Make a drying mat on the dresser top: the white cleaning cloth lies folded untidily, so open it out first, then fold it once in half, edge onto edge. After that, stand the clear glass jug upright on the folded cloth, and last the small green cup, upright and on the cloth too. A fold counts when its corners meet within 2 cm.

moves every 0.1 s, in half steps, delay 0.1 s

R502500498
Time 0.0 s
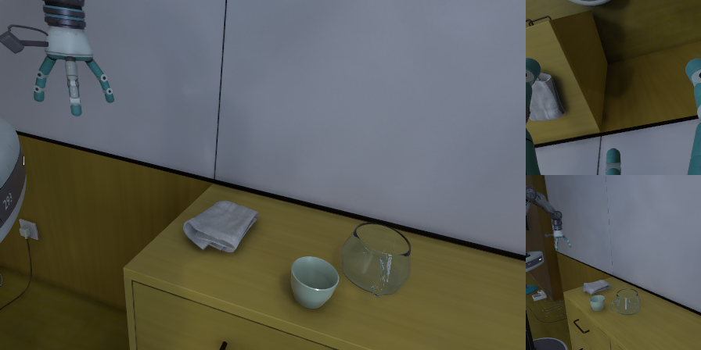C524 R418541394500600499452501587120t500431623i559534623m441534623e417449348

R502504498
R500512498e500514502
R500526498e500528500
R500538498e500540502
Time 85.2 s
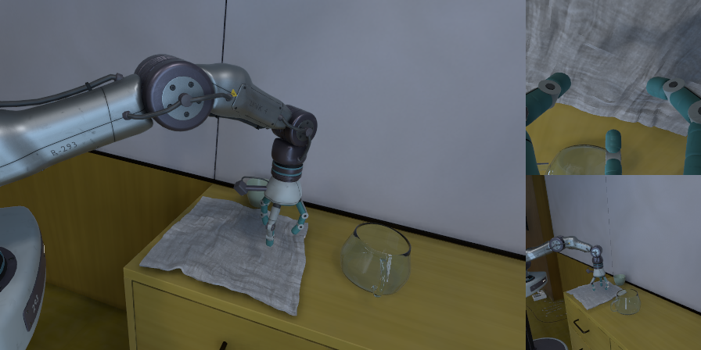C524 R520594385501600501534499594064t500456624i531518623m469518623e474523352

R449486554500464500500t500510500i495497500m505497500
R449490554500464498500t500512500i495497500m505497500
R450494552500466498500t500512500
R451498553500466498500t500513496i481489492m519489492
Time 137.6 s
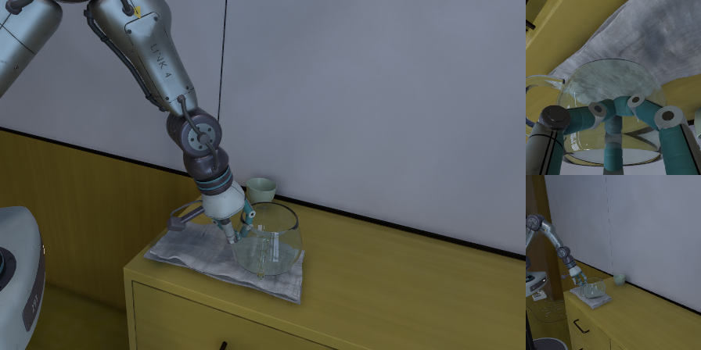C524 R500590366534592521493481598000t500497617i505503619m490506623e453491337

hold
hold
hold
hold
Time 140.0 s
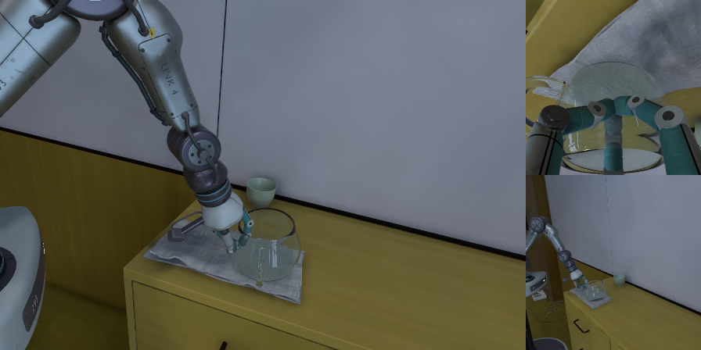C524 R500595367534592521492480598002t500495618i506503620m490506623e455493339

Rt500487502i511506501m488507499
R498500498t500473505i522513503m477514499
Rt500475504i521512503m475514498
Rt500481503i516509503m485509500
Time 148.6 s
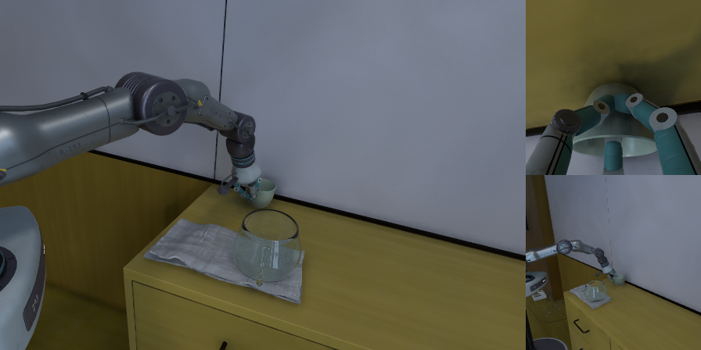C524 R506604432523593530459482589001t500496624i506503623m491505623e460532371

hold
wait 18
Ri497498498m505497499
Rm504497499
hold
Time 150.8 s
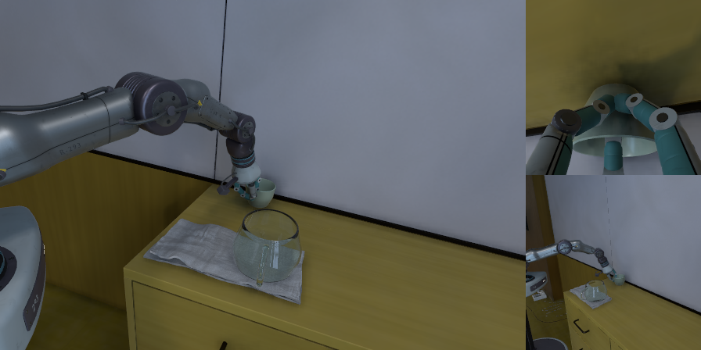C524 R506604432523593530459481589001t500496624i506504623m491505624e460532371

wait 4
Rm505497499
hold
hold
Rt500504498i495497497m508496496
Rt500513492i484491489m518490487
Rt500520486i476486480m526485478
Rt500523483i474485476m528484475
Ri475485477m527484476
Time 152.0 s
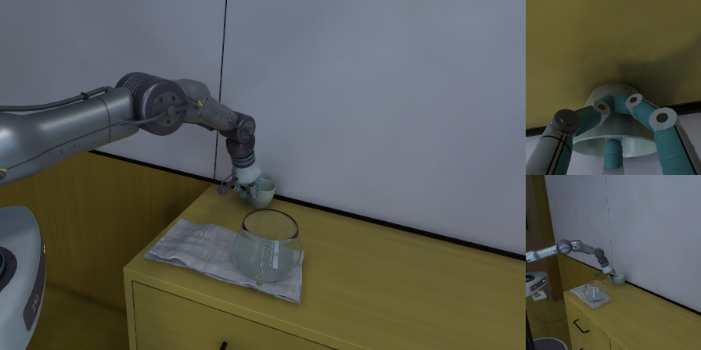C524 R506604432523593530459482589000t500498623i503502622m492505624e460532371

Rt500515490i483490486m521488484
Ri483490487m521488485
hold
hold
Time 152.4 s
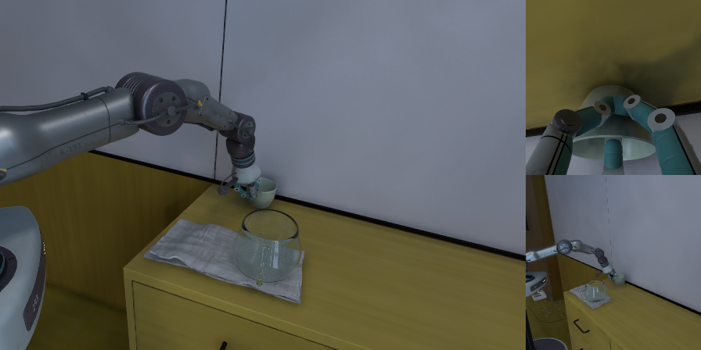C524 R506604432523593530459482589000t500498623i503502622m492505624e460532371

Rt500508495i491495494m511493493
Rt500501500i499500500m501500500
Rt500498500i502501500m498501500
Rt500496500i504502500m497502500
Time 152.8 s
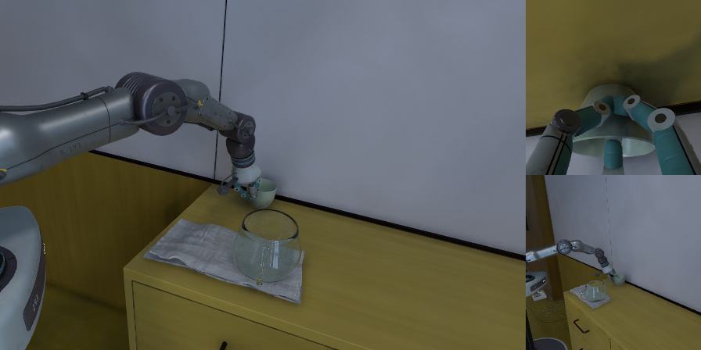C524 R506604432523593530459482589000t500497623i503502622m490506625e460532371

Rt500487500i511506501m492504499
Rt500479500i517510501m484509498
Rt500482500m488507499
Rm493504500
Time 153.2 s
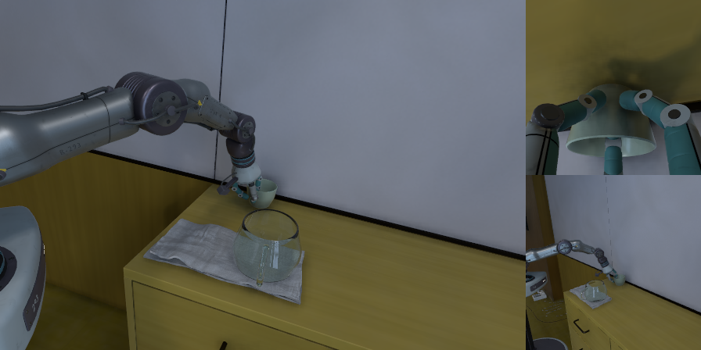C524 R506604432523593530459481589030t500479623i517510623m479512623e460532371

Rm499501500
hold
hold
hold
R502496498t500505500i496498500m504497500
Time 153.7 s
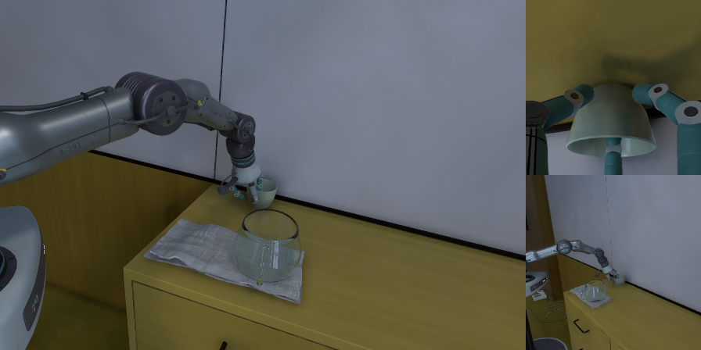C524 R506604432523593530459481589038t500475623i522513623m477513623e460532371

R504494501
Rt500505500m504497500
Rt500505500i496498500m505497500
Rt500505500i496498500m505497500
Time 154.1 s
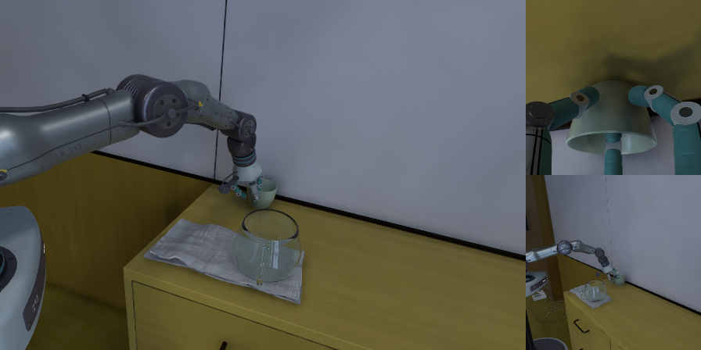C524 R507603433523593530459481589028t500480623i518510623m482510623e460533372

Rt500505500
Rt500505500i496498500m505497500
Rt500505500i496498500m505497500
Rt500505500i496498500m505497500
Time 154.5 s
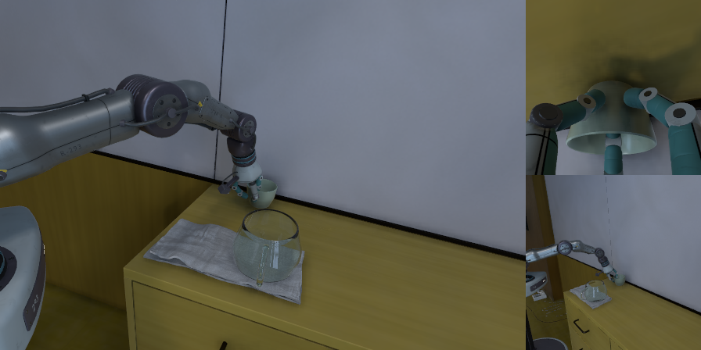C524 R507603433523593530459481589018t500486623i514508623m486508623e460533372

Rt500505500i496498500m505497500
Rt500505500i496498500m505497500
Rt500505500i496498500m505497500
Rt500505500i496498500m505497499
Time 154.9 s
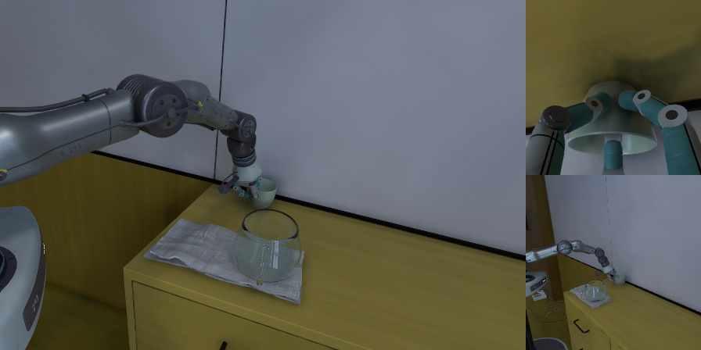C524 R507603433523593530459481589006t500492623i510506623m492505624e460533372

Rt500499500i496498500m501499499
Rt500499499i496498500
Ri496497500
Rt500504498i497498498m506497497
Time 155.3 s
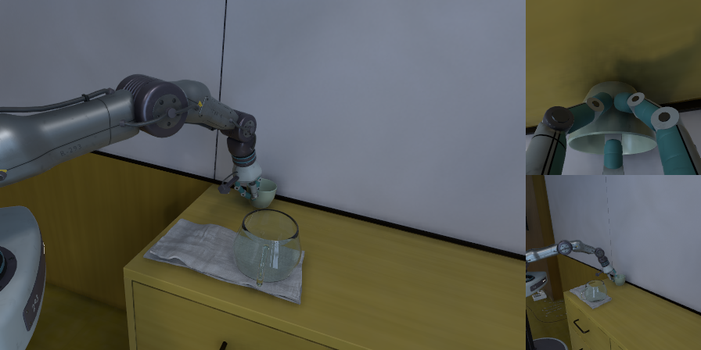C524 R507603433523593530459481589004t500491623i506504624m491505624e460533372

Rt500511495i489493492m515492491
Rt500517491i482490485m522487484
Rt500517489i479488482m524486481
Rt500516490
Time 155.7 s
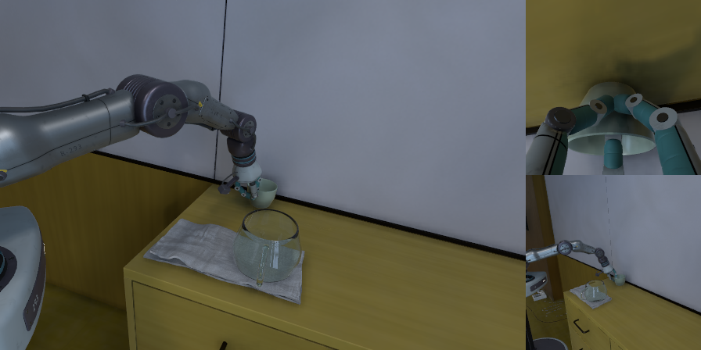C524 R507603433523593530459482589000t500497621i504502621m492504624e460533372

Rt500513492i482490485
R501494496t500512493
R497476493t500513492
R494458489
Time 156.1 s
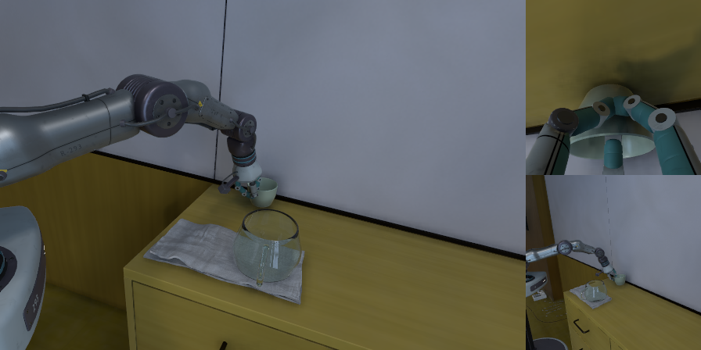C524 R507603433523593530459482589000t500498621i503502621m492505624e460533372

R494452489t500513491
R494456489
R496472491
hold
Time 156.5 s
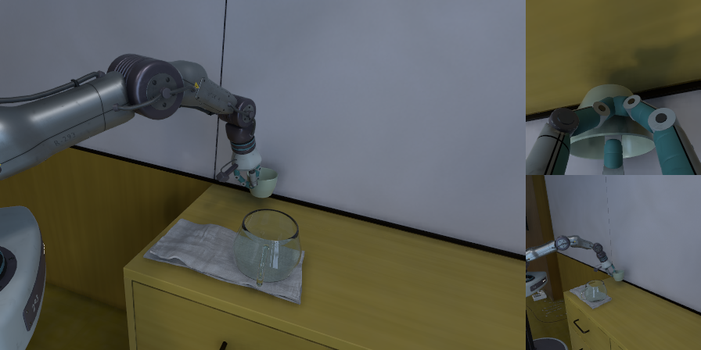C524 R505593431523593530459481589000t500498621i503502621m492505624e459526370

hold
hold
R489498477500502500500
R475498456
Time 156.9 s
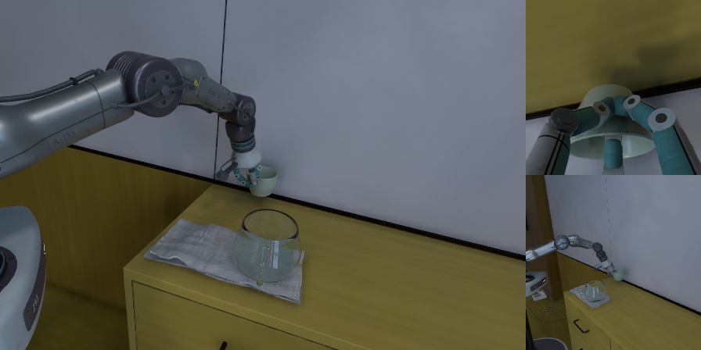C524 R505593430523593530459482589000t500498621i503502621m492505624e459525369

R462496438500502500500
R455496427
R452498420500502502500
R453500418
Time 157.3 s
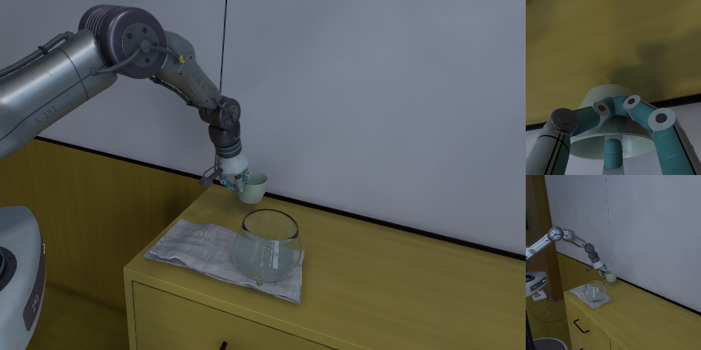C524 R495593415523593530461481590000t500498621i503502621m492505624e453507361

R452500420498502502500
R450500419498502502500
R451500417500504502500
R453500418
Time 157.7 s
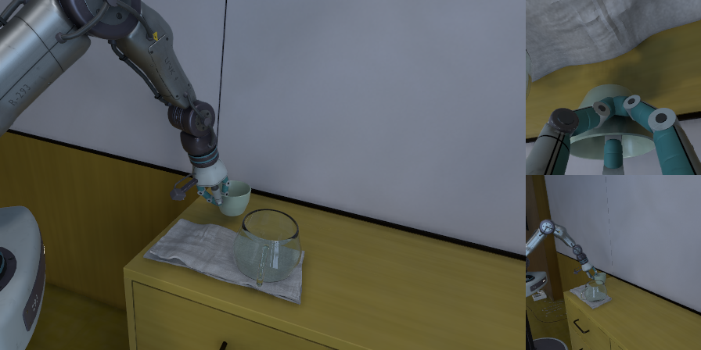C524 R484593398524593529463481591000t500498621i503502621m492505624e447496352

R452500420498502502500
R454502422498504502500
R460512432
R467520444498502502500
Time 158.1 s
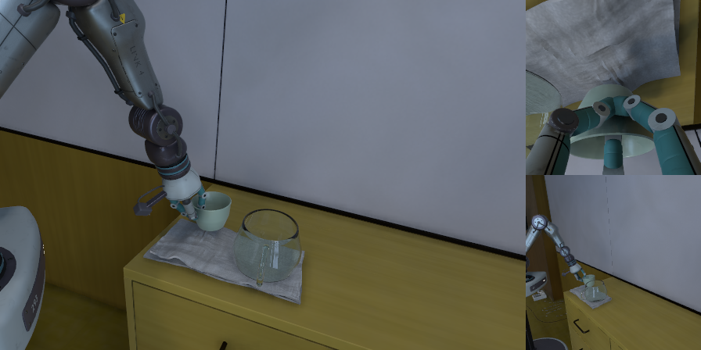C524 R475593384524593528465481592000t500498621i503502621m492505624e444491346

R483526467
R495530487
R501520496
hold
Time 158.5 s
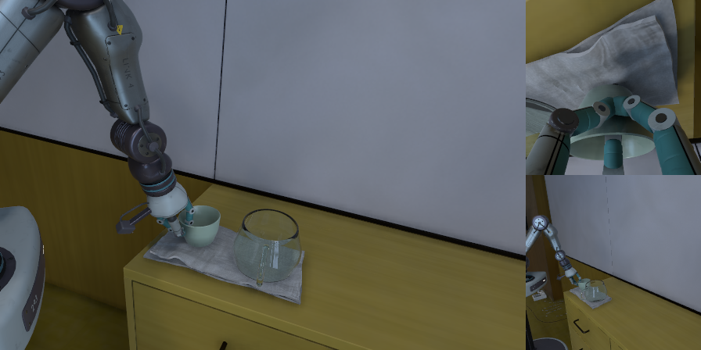C524 R471599378523593527465482592000t500498621i503502621m492505624e445492347

hold
hold
R500500498
R500504498
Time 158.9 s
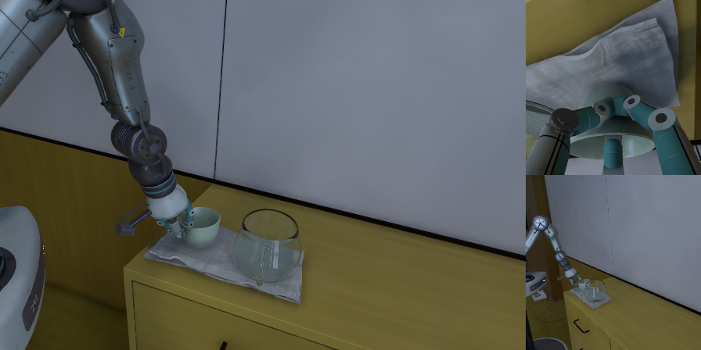C524 R471599378523594527465482592000t500498621i503502621m492505624e445492347

R500508498
R501508496
R501508496
R500508498
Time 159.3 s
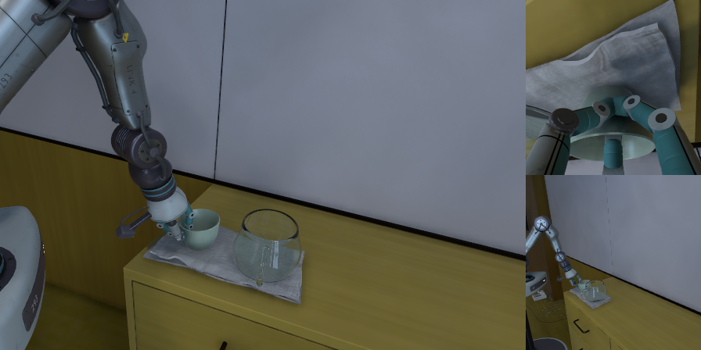C524 R471601378523593527465482592000t500498621i503502621m492505624e446493349

R500500498
R502496498
hold
hold
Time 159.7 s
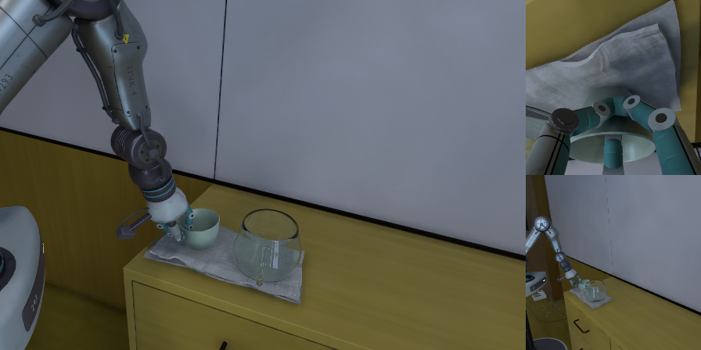C524 R471601378523593527465482592000t500498621i503502621m492505624e446493349

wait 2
Ri483490486m523487482
Rt500506496i492495494m512493493
Rt500499500i501500500m500500501
Rt500498500i502501500m498501500
Rt500496500i504502500m496502500
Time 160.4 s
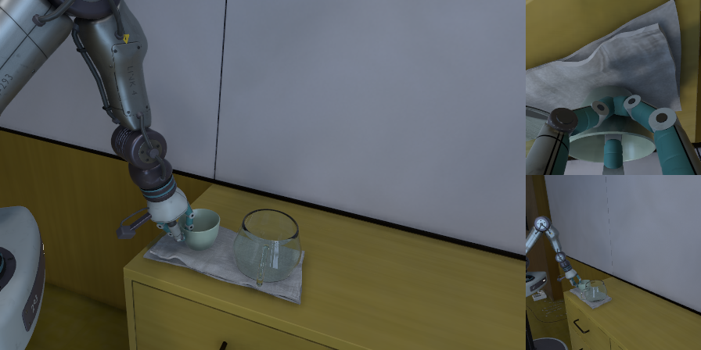C524 R471601378523593527465482592000t500497621i504502621m490506625e446493349

Rt500486501i512507501m491505498
Rt500477501i518511501m482510497
Ri517510502m485508499
Rt500487501m491505500
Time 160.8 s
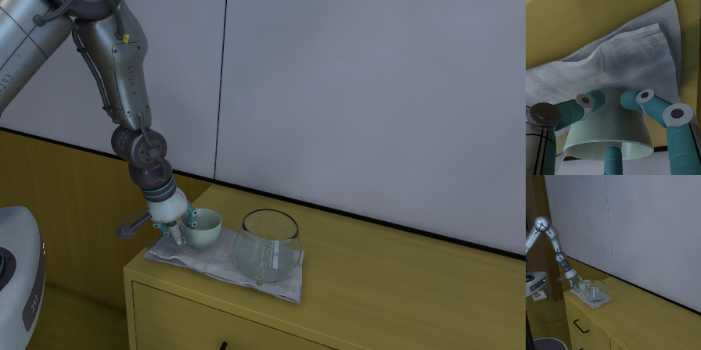C524 R471601378523593527465482592027t500480622i516509622m481511623e446493349

hold
hold
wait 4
R501502496
hold
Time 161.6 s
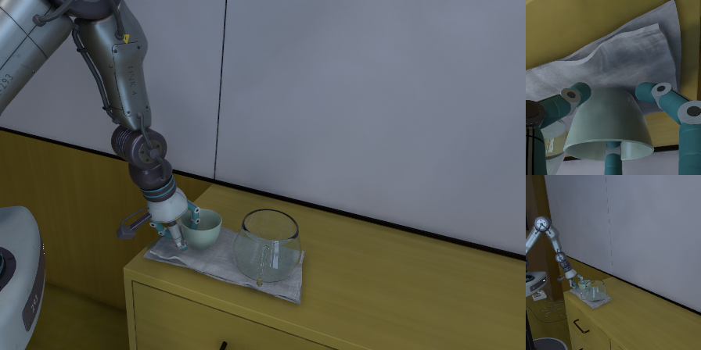C524 R471601378523593527465482592043t500472623i524514623m475515623e446493349

hold
R500496498
R500478498
R499456496500500502500
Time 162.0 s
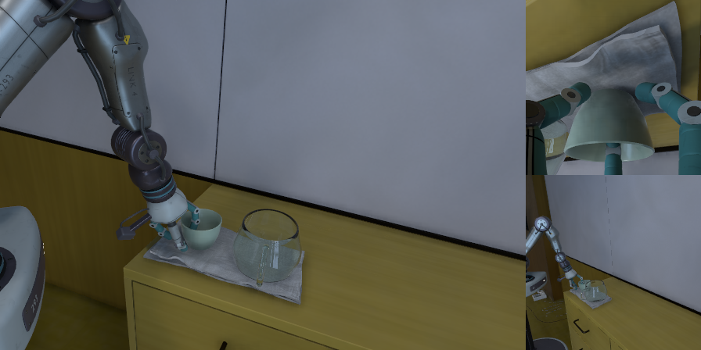C524 R471601378523594527465482592043t500472623i524514623m475515623e445492348

R498444491498500502500
R496438491497500503500
R488432491495498503500
R474430490495494505500
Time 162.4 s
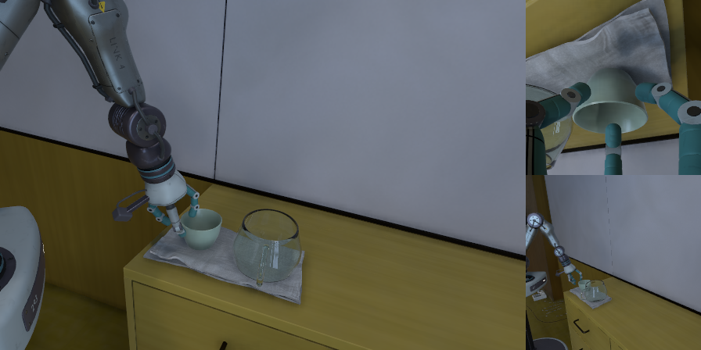C524 R471590377522594525465483592043t500472623i524514623m475515623e439487341

R449430489490486508500
R429432488485480511500
R421436489485476511500
R423442489486474509500
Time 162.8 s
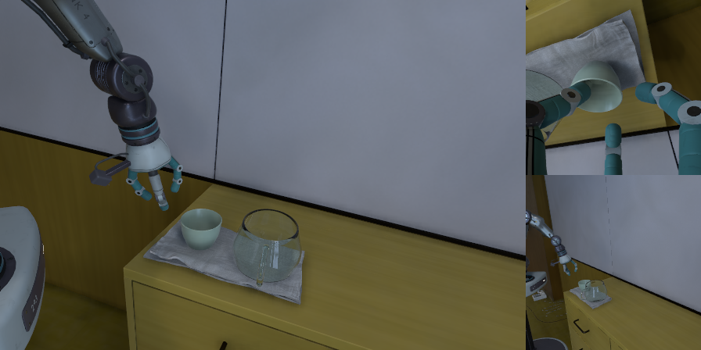C524 R458573374514597519456488589043t500472623i524514623m475515623e425479326

R436454492488478508500
R456468496490484506500
R476484499
hold
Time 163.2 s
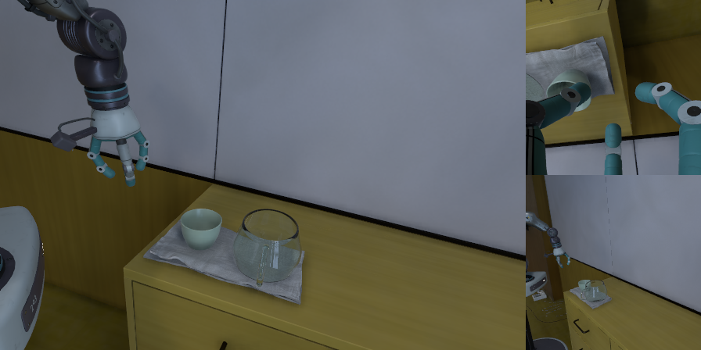C524 R447565373507599514445493583043t500472623i524514623m475515623e421479321

hold
hold
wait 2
Rt500488500i511506500m490506500
Rt500476500i521512500m480511500
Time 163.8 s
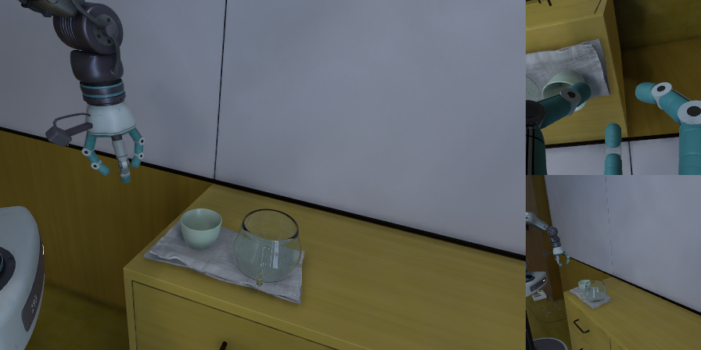C524 R446564373507599513444493583043t500472623i524514623m475515623e420478321

Rt500466500i530517500m471517500
Rt500471500i528516499m473516499
Ri519511499
Rt500491499m491505499
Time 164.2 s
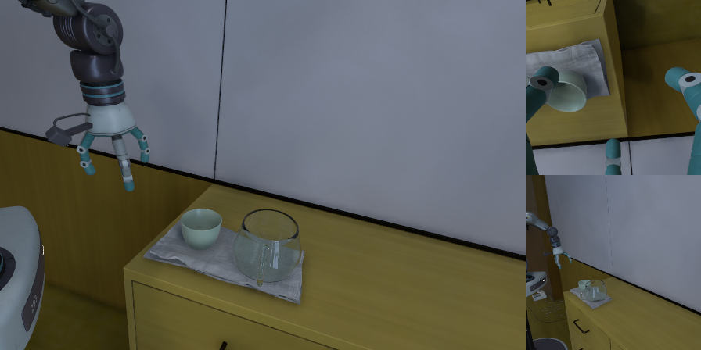C524 R446564373507599513444493583112t500437624i554531624m446531624e420479321

hold
hold
hold
hold
